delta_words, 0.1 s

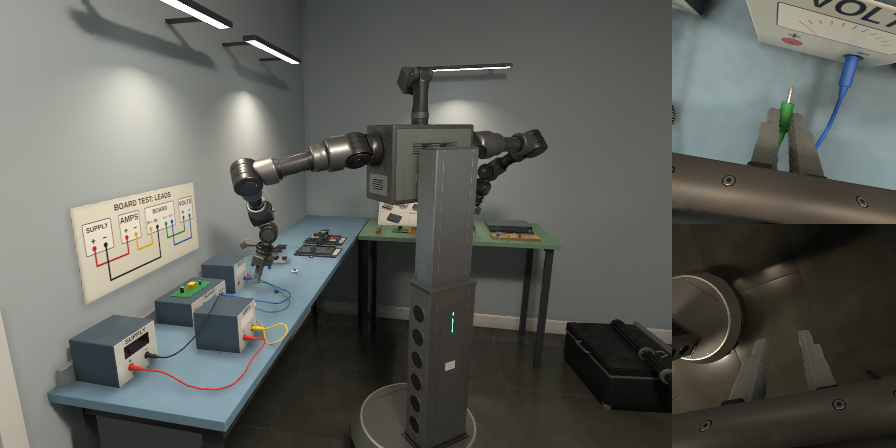R 638 468 1965, -31 94 10, 32 0 95, 30. L -327 580 1529, -29 96 5, 17 0 99, 11. Base. Camera 630, 0 22 97, 100 1 0

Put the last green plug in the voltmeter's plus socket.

R down 1 L left 2 down 3 away 2 tipaway 0 close 11 B500500500
